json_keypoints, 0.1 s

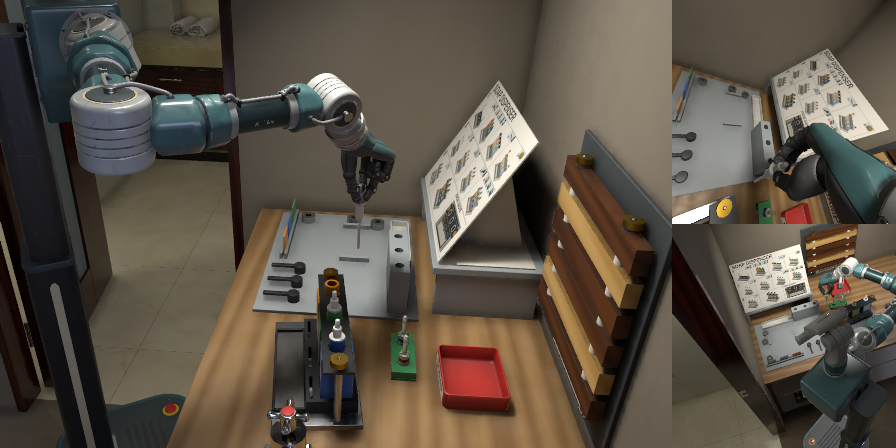R 434 -430 284, 1 0 -100, 91 42 1, 5, tips 15 35 124, 24 56 126, 6 54 125, -10 43 56, -22 42 51. Base. Camera -57 -1292 750, 40 78 -47, 89 -45 2
{"arm": {"points": [433.5, -430.2, 403.5, 423.1, -435.3, 283.5, 445.6, -424.9, 283.6], "thumb": [15.0, 35.4, 123.6], "index": [24.2, 56.4, 125.9], "middle": [6.1, 53.9, 124.5], "ring": [-10.0, 43.1, 55.7], "little": [-21.8, 41.8, 50.9]}, "base": [0.0, 0.0, 0.000]}

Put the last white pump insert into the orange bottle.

{"arm": {"points": [385.4, -460.9, 401.6, 376.1, -463.8, 281.6, 395.5, -458.9, 281.6], "thumb": [16.0, 46.8, 119.8], "index": [22.2, 48.0, 122.8], "middle": [5.9, 50.0, 122.5], "ring": [-10.4, 42.7, 55.8], "little": [-21.4, 41.8, 50.9]}, "base": [0.0, -0.1, 0.000]}
